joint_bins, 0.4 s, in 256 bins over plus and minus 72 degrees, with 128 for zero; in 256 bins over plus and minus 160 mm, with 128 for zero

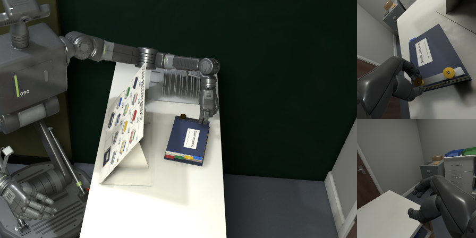R joints 96 67 -99 112 14 -24 133, 589 -206 201, 46 71 -53, 89 -35 29, 35, tips 15 22 124, 24 72 125, 7 72 125, -10 40 66, -21 39 60. L joints 25 62 8 72 85 -86 -53, 452 556 57, 0 0 -100, -80 60 0, 17, tips 15 -31 124, 24 -63 125, 6 -63 125, -10 -42 57, -21 -41 52. Torso joints 233. Base. Camera 1427 -524 1383, -53 51 -68, 63 77 9

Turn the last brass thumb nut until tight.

128 128 128 128 128 128 128 93 128 128 128 128 128 128 128 128 128 128 128 128 128 128 128 152 125 111 107 131 109 93 3 129 126 127 129 129 128 127 129 127 127 127 127 128 127 127 128 128 128 128
